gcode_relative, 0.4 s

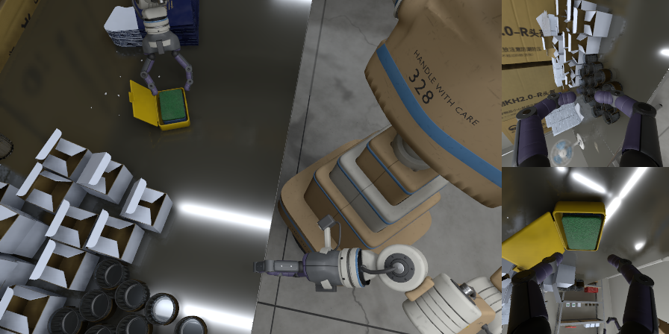R 478 -492 93, 23 53 -82, -92 39 0, 70, tips 0 -44 146, 0 43 147. L 558 44 265, 70 -51 -50, -43 27 -86, 25, tips 0 21 130, 0 -21 131. Camera 622 86 932, -22 -30 -93, -83 55 2

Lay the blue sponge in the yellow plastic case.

T1 G91 G1 X-29.0 Y-27.2 Z51.8 A0.0 B0.0 C0.0 S70.0
T2 G91 G1 X0.0 Y0.1 Z0.0 A0.0 B0.0 C0.0 S25.2
